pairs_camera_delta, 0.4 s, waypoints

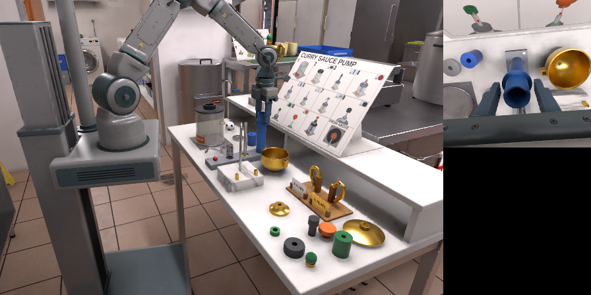R 156 -115 1128, 0 91 41, 41 38 -83, 51. Base. Camera 527, 0 -91 -41

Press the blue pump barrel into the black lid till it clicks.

position x=+0 y=+6 z=+2 | base forward=+0 left=+0 turn_left=+0.0
